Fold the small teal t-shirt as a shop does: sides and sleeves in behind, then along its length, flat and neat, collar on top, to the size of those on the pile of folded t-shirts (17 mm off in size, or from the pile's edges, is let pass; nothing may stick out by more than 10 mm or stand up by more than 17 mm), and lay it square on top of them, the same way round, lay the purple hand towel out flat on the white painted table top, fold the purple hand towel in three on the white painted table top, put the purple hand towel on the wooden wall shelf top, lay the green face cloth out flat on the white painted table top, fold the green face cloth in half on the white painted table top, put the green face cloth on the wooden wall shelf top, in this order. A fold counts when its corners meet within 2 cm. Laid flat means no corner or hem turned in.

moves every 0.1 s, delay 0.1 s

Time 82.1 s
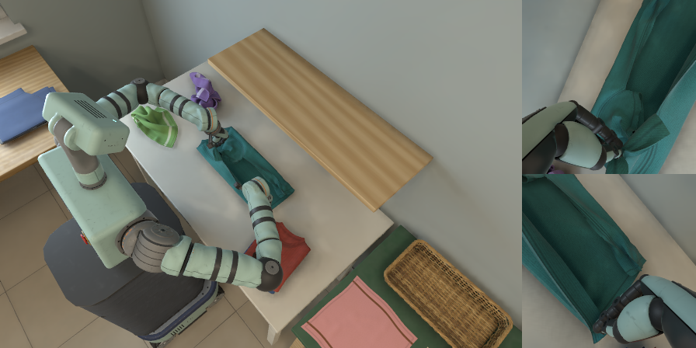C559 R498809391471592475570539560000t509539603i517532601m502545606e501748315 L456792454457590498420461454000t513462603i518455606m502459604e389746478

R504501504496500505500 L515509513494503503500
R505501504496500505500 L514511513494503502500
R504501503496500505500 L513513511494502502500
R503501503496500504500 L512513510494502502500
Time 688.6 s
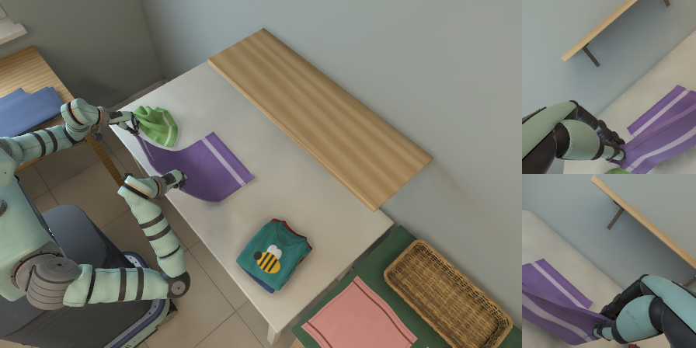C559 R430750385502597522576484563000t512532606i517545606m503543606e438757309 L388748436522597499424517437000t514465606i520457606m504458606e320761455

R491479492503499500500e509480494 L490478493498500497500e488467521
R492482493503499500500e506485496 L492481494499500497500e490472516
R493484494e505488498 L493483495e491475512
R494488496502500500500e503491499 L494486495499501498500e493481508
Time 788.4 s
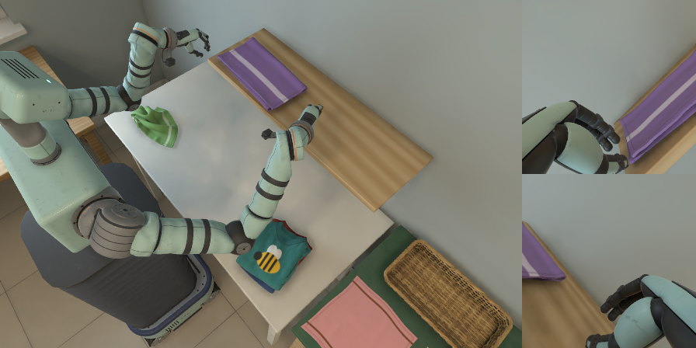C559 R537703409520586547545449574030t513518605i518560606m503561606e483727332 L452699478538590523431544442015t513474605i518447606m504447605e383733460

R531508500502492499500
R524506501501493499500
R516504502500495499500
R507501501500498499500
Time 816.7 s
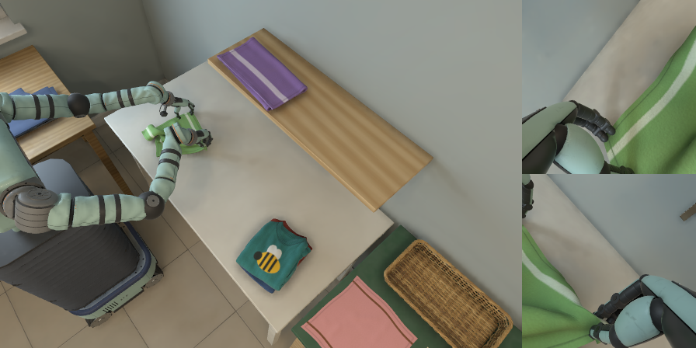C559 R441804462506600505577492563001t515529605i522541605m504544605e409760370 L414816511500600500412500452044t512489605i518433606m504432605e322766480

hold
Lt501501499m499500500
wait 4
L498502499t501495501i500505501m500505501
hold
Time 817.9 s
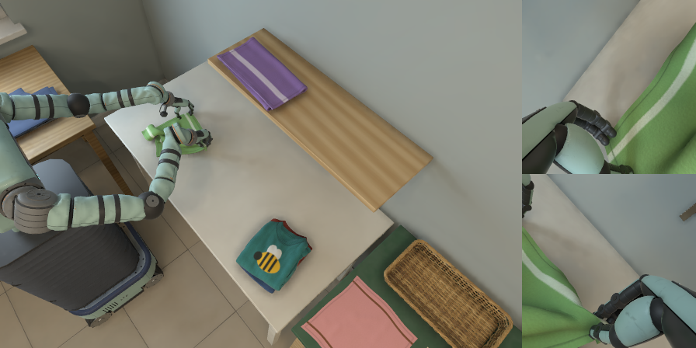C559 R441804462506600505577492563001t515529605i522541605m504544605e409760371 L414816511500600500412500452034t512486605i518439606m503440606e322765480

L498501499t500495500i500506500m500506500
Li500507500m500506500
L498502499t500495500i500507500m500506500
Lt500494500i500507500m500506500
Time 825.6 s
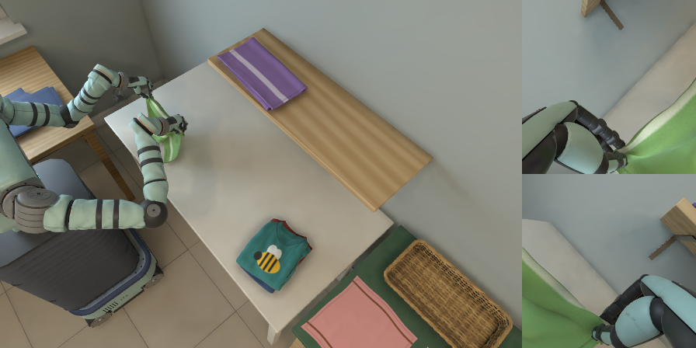C559 R421769453510598518570480569002t512530605i514543606m504544605e416750359 L385769498519598507422520441002t513472605i520459605m503457605e305782479

R486481489501500499500 L486480489e499496507
R485481489501500499500 L485481489501500499500e502497503
R485481488501500499500 L485481488501500499500e502497502
R484482487501500499500 L485483487501500499500e502496503
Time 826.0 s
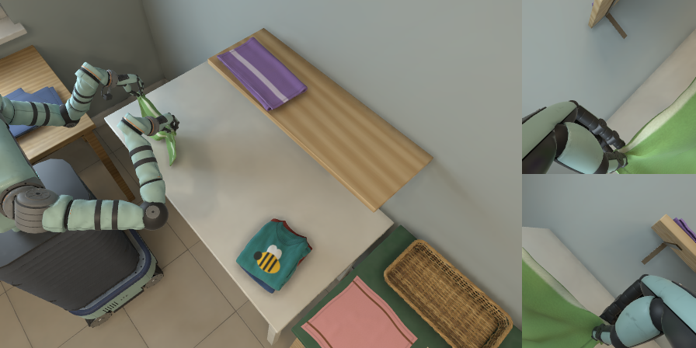C559 R415762449512597520570478568002t512530605i514544606m504544605e417746356 L379761493521597509423522441002t513472605i520459605m503457605e305781481

R484484487 L484484487e503498499
R483487487500500499500 L484486487501500499500e503500498
R483488487 L484489487e501499500
R483491487500500500500 L482492486e501500499
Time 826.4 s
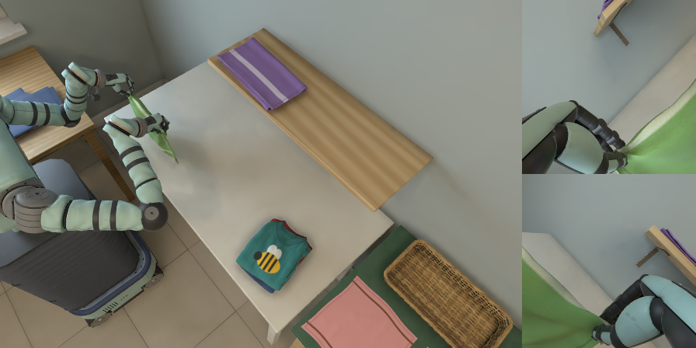C559 R408756443513597521569476568002t512530605i514544606m504544605e418742354 L372756487523597511423525441002t513472605i520459605m503457605e306781480

R482493486 L482493485499500501500e501500499
R482494486 L483494485e494491518
R483495487499500501500 L483494486e482473547
R485497489 L485496490e480469547
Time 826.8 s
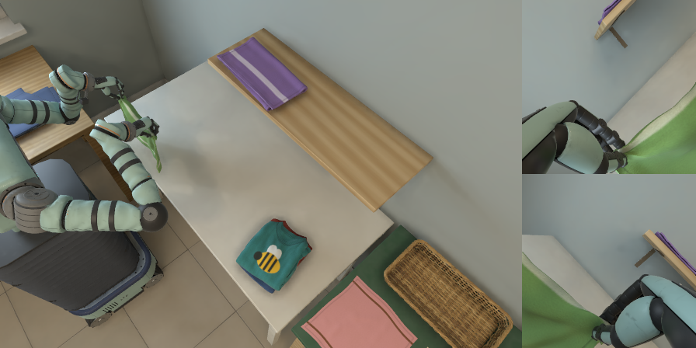C559 R401754437513597521569476568002t512530605i514544606m504544605e419739352 L365754481523597511423525441002t513472605i520459605m503457605e302776489

R489498492 L488499494
R494499496 L493499496498500501500
R498499498
hold
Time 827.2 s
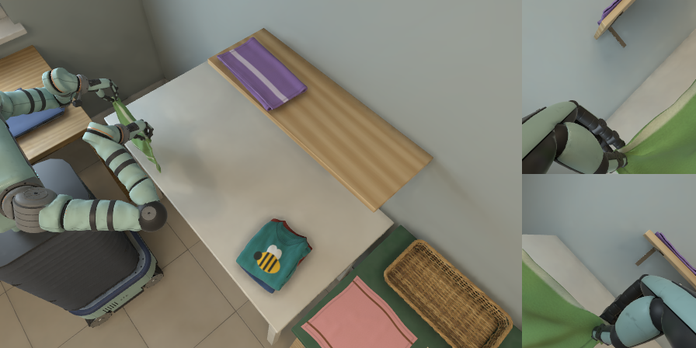C559 R398754435512597520570477568002t512530605i514544606m504544605e419738352 L362754479522597509423523441002t513472605i520459605m503457605e298770497

hold
hold
hold
hold
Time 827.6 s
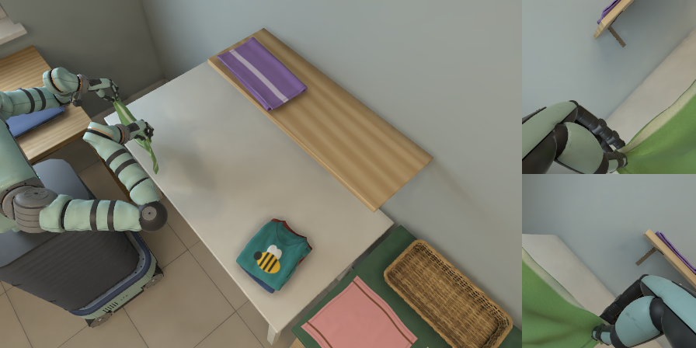C559 R399754435512597520570477568002t512530605i514544606m504544605e419738352 L362754479522597509423523441002t513472605i520459605m503457605e298770497

hold
B492500500
B478500499
B468500499
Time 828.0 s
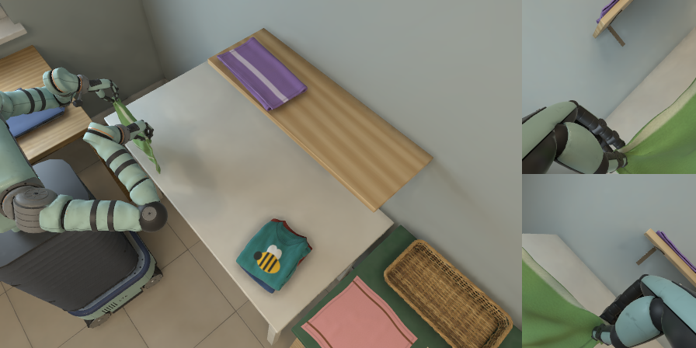C559 R397755433512597520570478568002t512530605i514544606m504544605e415738349 L361755478521597508423522441002t513472605i520459605m503457605e295770495

B469500499
R495496497 B480500500
hold
hold
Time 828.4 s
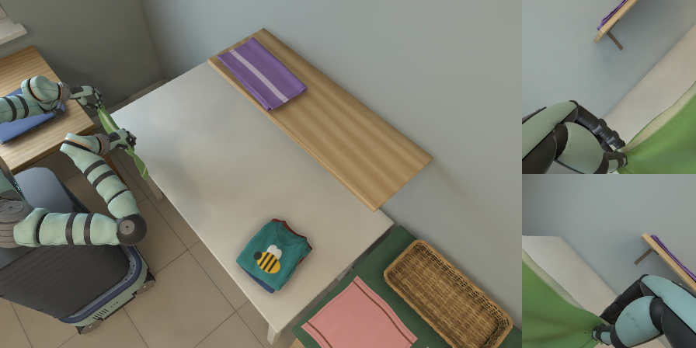C559 R386753424513597521569476568002t512530605i514544606m504544605e408738343 L350753469522597509423524441002t513472605i520459605m503457605e288770488

L507503506500500501500
hold
L494495495
hold
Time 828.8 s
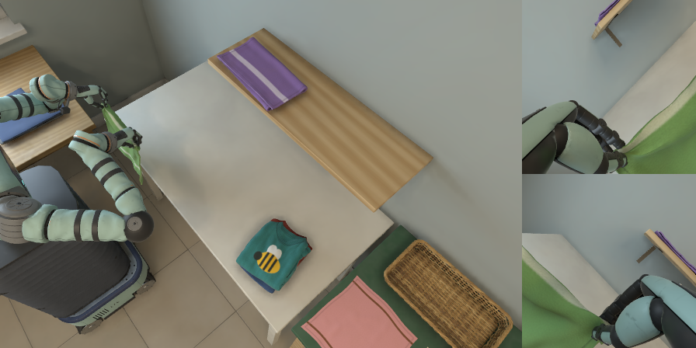C559 R389754426512597520570477568002t512530605i514544606m504544605e409738343 L353754471521597509423523441002t513472605i520459605m503457605e288769490

hold
hold
hold
hold
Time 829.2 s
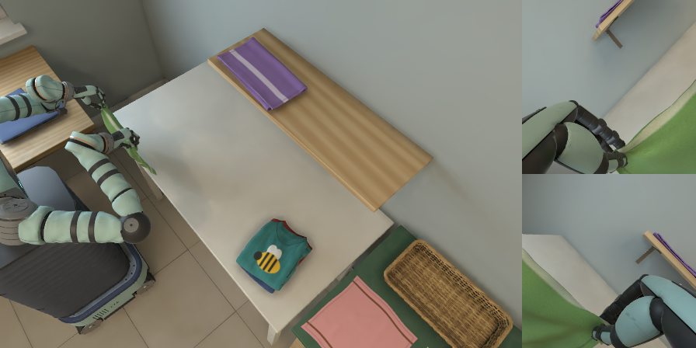C559 R389754426512597520570477568002t512530605i514544606m504544605e409738343 L352754471521597509423523441002t513472605i520459605m503457605e288770489

hold
hold
hold
hold
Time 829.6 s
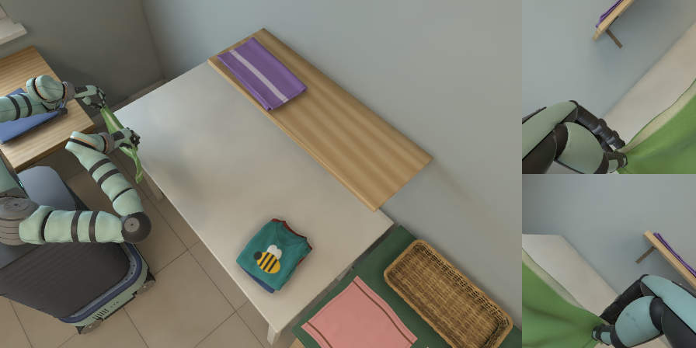C559 R388754426512597520570477568002t512530605i514544606m504544605e409738343 L352754470522597509423523441002t513472605i520459605m503457605e288769489

hold
hold
hold
hold
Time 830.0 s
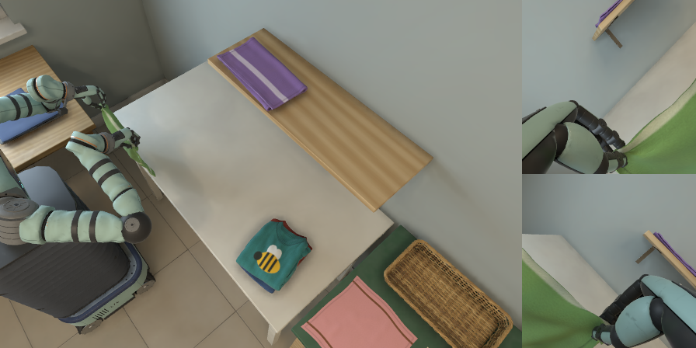C559 R388754426512597520570477568002t512530605i514544606m504544605e409738343 L352754471522597509423523441002t513472605i520459605m503457605e288769489

hold
hold
hold
hold
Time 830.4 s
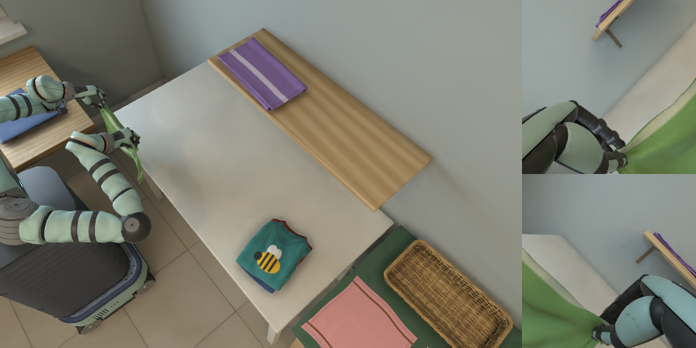C559 R388754426512597520570477568002t512530605i514544606m504544605e409738343 L352754471522597509423523441002t513472605i520459605m503457605e288769489

hold
hold
hold
hold
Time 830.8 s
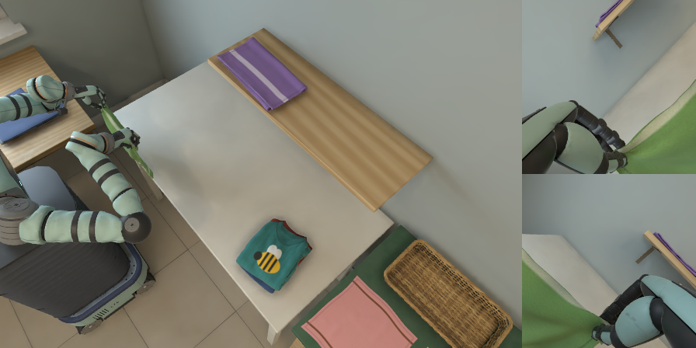C559 R388754426512597520570477568002t512530605i514544606m504544605e409738343 L352754471522597509423523441002t513472605i520459605m503457605e288769489

hold
hold
hold
hold
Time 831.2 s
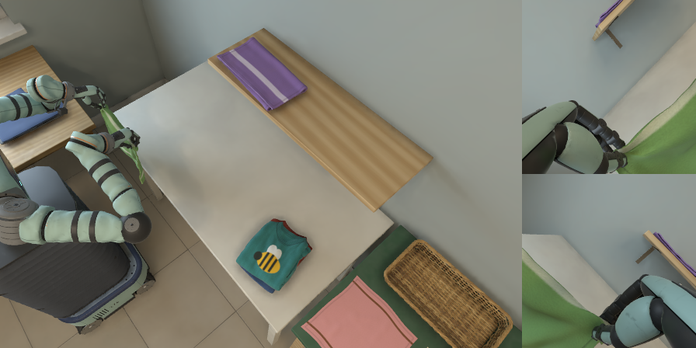C559 R388754426512597520570477568002t512530605i514544606m504544605e409738343 L352754471522597509423523441002t513472605i520459605m503457605e288769489

hold
hold
hold
hold
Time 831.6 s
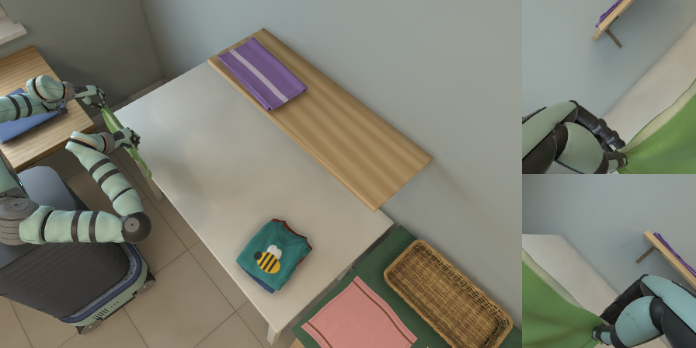C559 R388754426512597520570477568002t512530605i514544606m504544605e409738343 L352754471522597509423523441002t513472605i520459605m503457605e288769489

hold
hold
hold
hold
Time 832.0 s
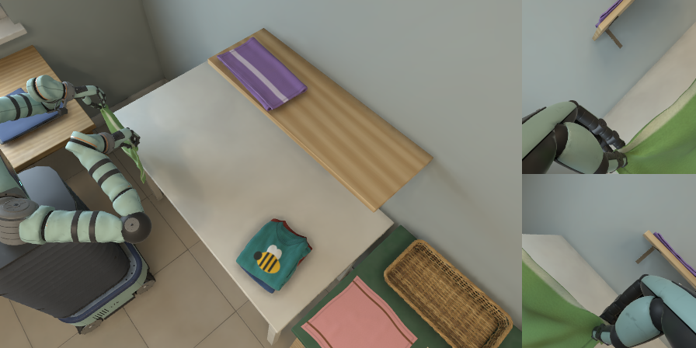C559 R388754426512597520570477568002t512530605i514544606m504544605e409738343 L352754471522597509423523441002t513472605i520459605m503457605e288769489

hold
hold
hold
hold
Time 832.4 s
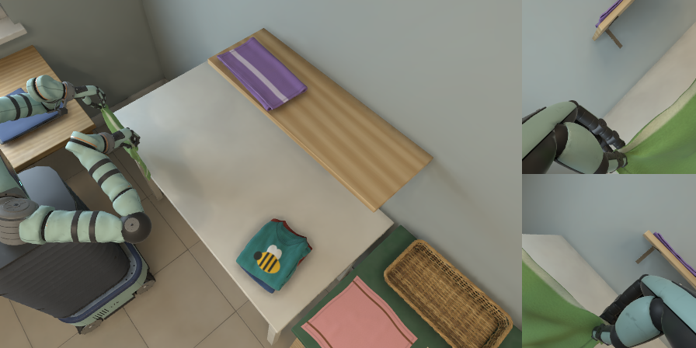C559 R388754426512597520570477568002t512530605i514544606m504544605e409738343 L352754471522597509423523441002t513472605i520459605m503457605e288769489

hold
hold
hold
hold
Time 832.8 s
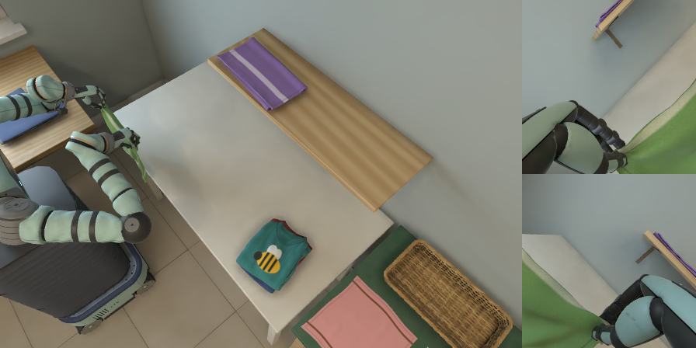C559 R388754426512597520570477568002t512530605i514544606m504544605e409738343 L352754471522597509423523441002t513472605i520459605m503457605e288769489

hold
hold
hold
hold
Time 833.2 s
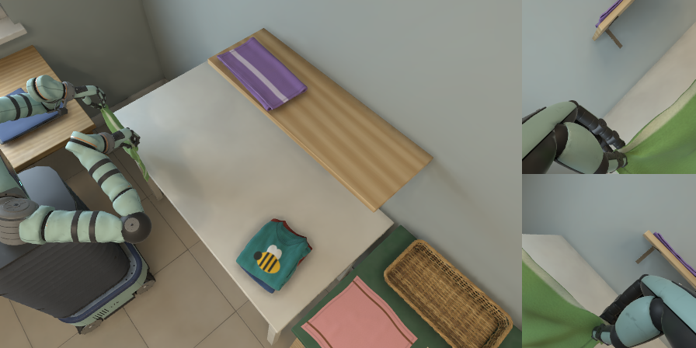C559 R388754426512597520570477568002t512530605i514544606m504544605e409738343 L352754471522597509423523441002t513472605i520459605m503457605e288769489

hold
hold
hold
hold
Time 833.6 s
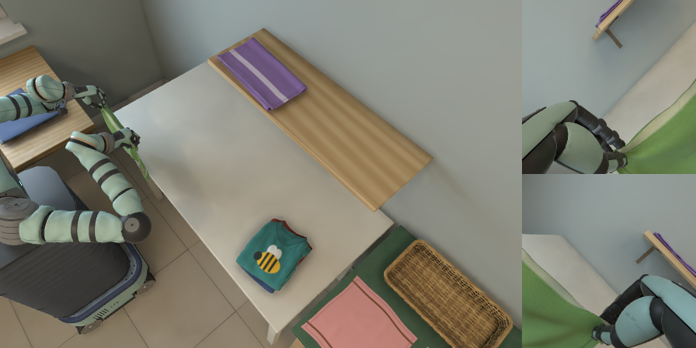C559 R388754426512597520570477568002t512530605i514544606m504544605e409738343 L352754471522597509423523441002t513472605i520459605m503457605e288769489

hold
hold
R497499498 L497499498
R496500497501500499500 L495499496501500499500e496498504
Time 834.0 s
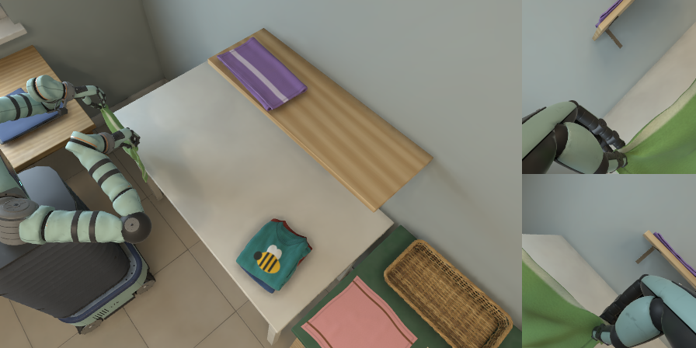C559 R388754426512597520570477568002t512530605i514544606m504544605e409738343 L352754470522597509423523441002t513472605i520459605m503457605e288769489

R494501496 L494500495e494497506
R493502495501500499500 L493502495501500499500e494498504
R494503496 L493503495e494500503
R495504496500500499500 L495503495e495501502
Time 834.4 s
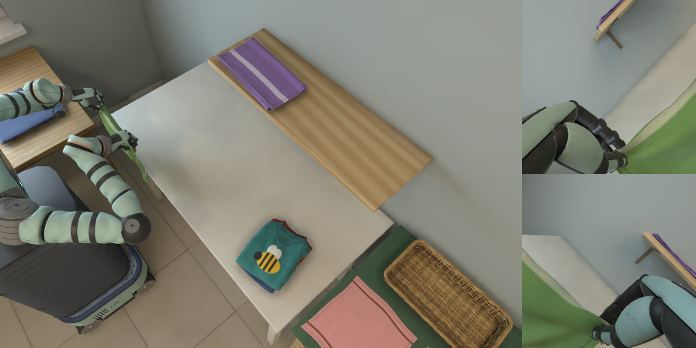C559 R386755424514597522569475568002t512530605i514544606m504544605e408739342 L350756469523597511423525441002t513472605i520459605m503457605e285768492

R496505497 L496504497e495500502
R496506498499500500500 L496505497e494500503
R496506498499500501500 L496506497499500501500e494501502
R496506498 L497507498e494502501
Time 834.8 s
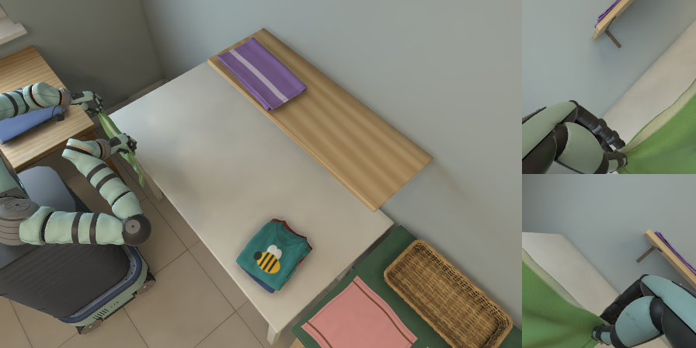C559 R385759423514597521569476568002t512530605i514544606m504544605e408740342 L348759468522597510423524441002t513472605i520459605m503457605e282767493

R497507498499500501500 L497507498499500501500e494502501
R498508498 L498507498e495502501
R499506499 L499505498e495501501
R499504499 L499504499500500501500e496499502
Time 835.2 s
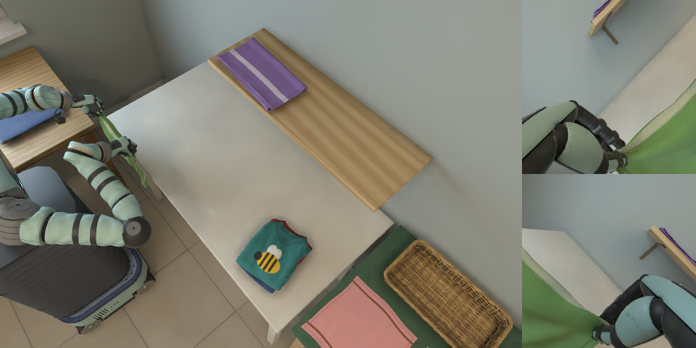C559 R384762423513597520570477568002t512530605i514544606m504544605e408743341 L348762467522597510423523441002t513472605i520459605m503457605e280768494

Le497499501
R498499500500500501500
hold
R499499499500500500500
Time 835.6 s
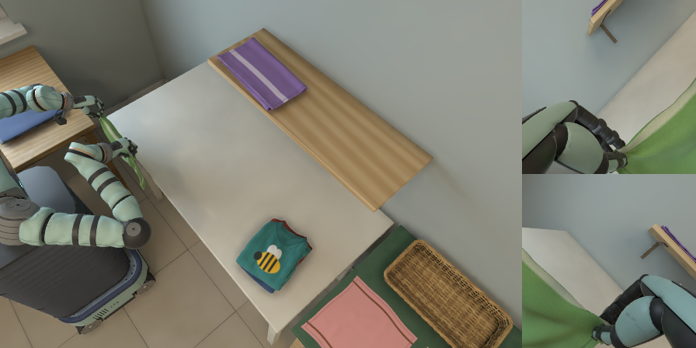C559 R384763423512597520570478568002t512530605i514544606m504544605e407744341 L348763467521597510422522441002t513472605i520459605m503457605e279767494

hold
hold
hold
R499498500
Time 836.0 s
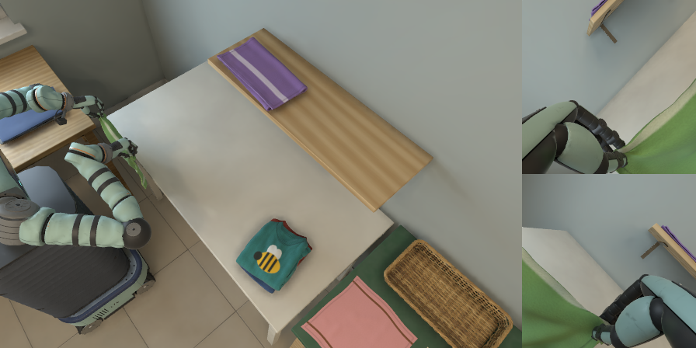C559 R384763423512597520570478568002t512530605i514544606m504544605e407744341 L348763467521597510422522441002t513472605i520459605m503457605e279767494

hold
hold
hold
R498503499 L498503498
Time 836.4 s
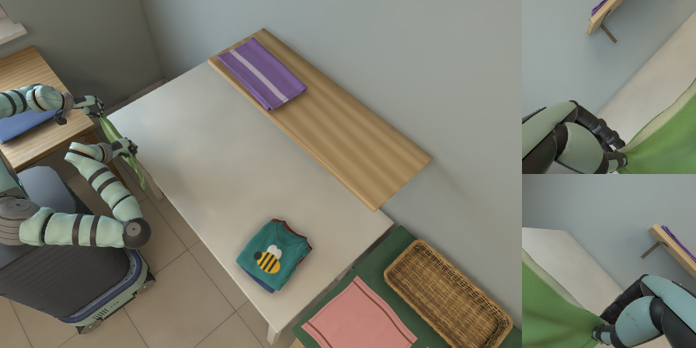C559 R384763423512597520570478568002t512530605i514544606m504544605e407744341 L348763467521597510422522441002t513472605i520459605m503457605e279767494

R498508498499500500500 L497508498499500500500
R498513498499500501500 L497513498499500501500
R498517498499500501500 L498517498499500502500
R498520499498500501500 L499520498
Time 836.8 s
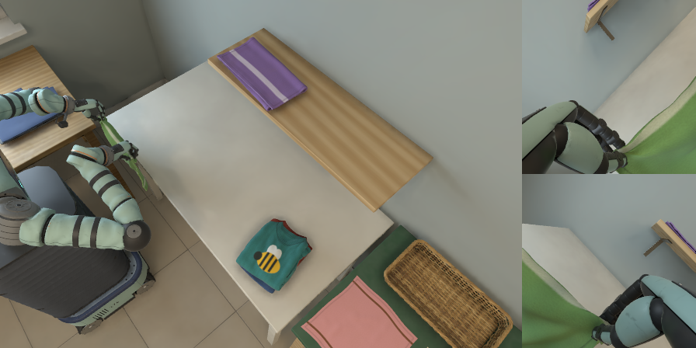C559 R384769422511598518570479568002t512530605i514544606m504544605e406748340 L347769467519598508422520441001t513472605i520459605m503457605e276772492

R498521499498500502500 L499521499499500501500
R499521499 L499521500498500501500
R500521500499500501500 L499520500499500501500
R501521501 L500521501499500501500
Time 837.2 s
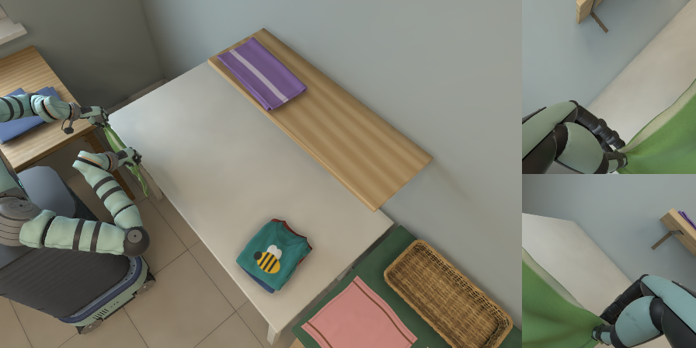C559 R384779422509598516570483569002t512530605i514543605m504544605e404754338 L347779466517598506422518440001t513472605i520459605m503457605e270776490

R503521502 L503521502
R504521503500500500500 L504521503
R505520504499500501500 L505519504500501501500
R507518506 L506518506
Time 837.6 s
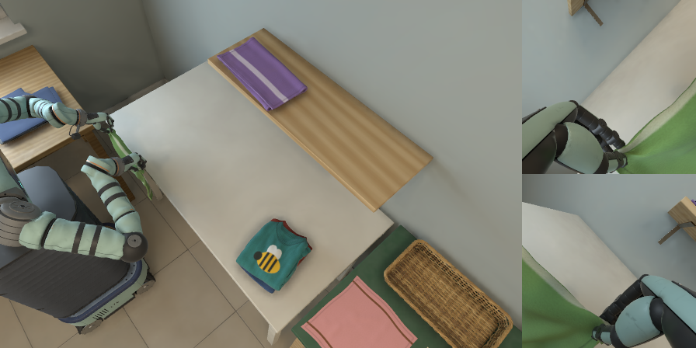C559 R386789424508599514571484569002t512530605i514543605m504544605e402759336 L349789468516599506421516440001t513472605i520459605m503457605e266778489

R508517507 L508517507499500500500
R510516508500500500500 L510516508
R512515509500500501500 L512515509499500500500
R513512511 L513513511499500501500
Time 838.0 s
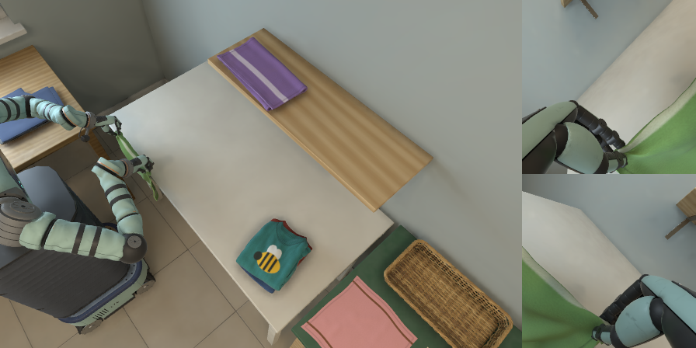C559 R391797428507599514571485569002t512530605i514543605m504544605e400762336 L354797472515599504421515440001t513472605i520459605m503458605e265778490

R514510512500500500500 L514510511m501506497
R515508512499500500500 L514508511
R515507512499500501500 L515507512500500500500
R515506512e503496510 L516505513499500501500
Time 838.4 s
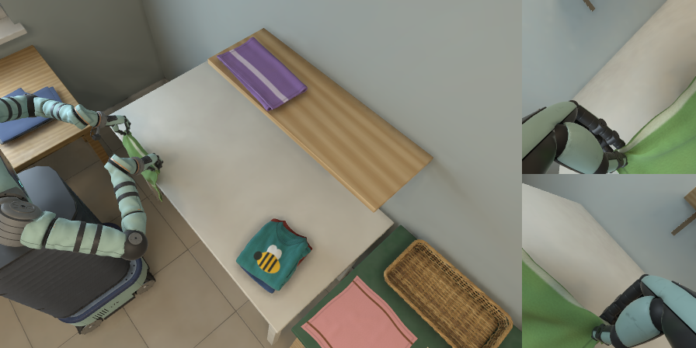C559 R397802433506599512571487569002t512530605i514543605m504544605e400762340 L361802477514599504421513440001t513472605i520459605m503458605e268777490

R516505513 L516505514
R517503513500500501500 L517504514
R517502514499500501500 L517503513500500500500
R517502514 L517501513499500501500e515491503
